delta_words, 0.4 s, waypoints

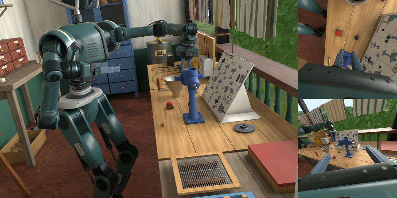R -169 203 997, 86 14 49, 50 -1 -87, 110. L 157 342 1403, -18 98 -1, 98 18 4, 24. Base. Camera 560, -4 33 94, 99 11 0

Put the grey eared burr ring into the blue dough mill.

R right 0 L up 1 away 5 tipaway 0 open 26 B500500500
